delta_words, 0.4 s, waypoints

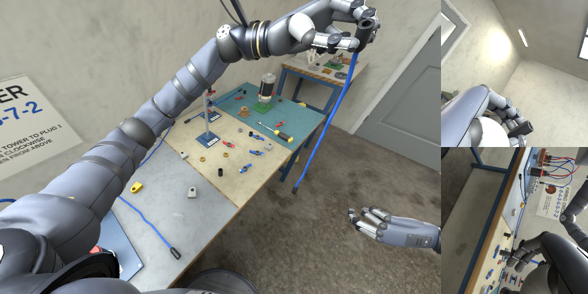R 404 490 187, -18 52 84, -98 1 -21, 29, tips 15 25 124, 24 69 125, 6 69 125, -10 40 66, -21 40 59. L 185 68 263, 44 6 -90, -81 47 -36, 11, tips 15 -33 124, 24 -58 126, 6 -59 125, -10 -43 56, -22 -42 51. Base. Camera 638, 0 74 67, 100 0 0

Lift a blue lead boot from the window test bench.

R left 3 down 5 away 2 tipnear 1 tipleft 1 close 1t500500500i500500500m500500500r500500500l500500500 L right 13 up 14 near 5 tipnear 3 cw 3 tipright 3 close 11t504478492i497516494m500508496r500501500l500500500 B500500500
